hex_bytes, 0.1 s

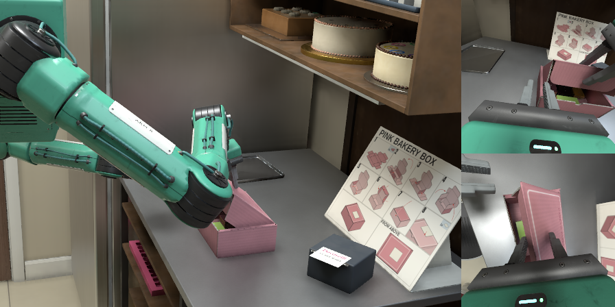R 19 649 1541, 21 94 29, 90 -30 32, 46. L -86 666 1636, 91 28 31, 33 -1 -94, 22. Base. Camera 794, 2 34 94, 100 -5 0

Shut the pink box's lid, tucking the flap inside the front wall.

7F27C183D7428097E29658697517C480E6D17FACCE800800800
